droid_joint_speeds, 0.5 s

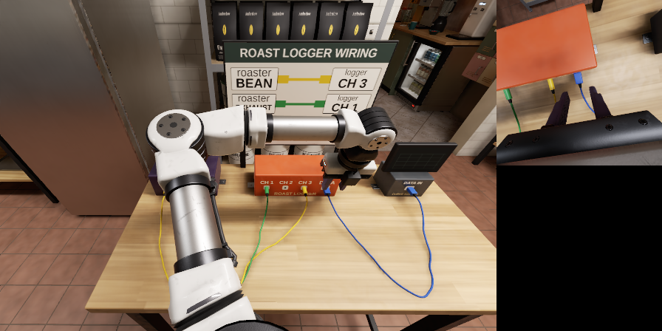R joints -29 107 85 114 88 88 92, 680 -218 97, 26 1 -97, 3 -100 -1, 38. Torso joints 627. Base. Camera 255 3 527, 76 3 -65, 4 -100 0

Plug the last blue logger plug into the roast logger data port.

[-0.04, 0.14, -0.26, 0.26, -0.24, 0.11, -0.27, 0.66, 0.000, 0.000, 0.000, 0.000]
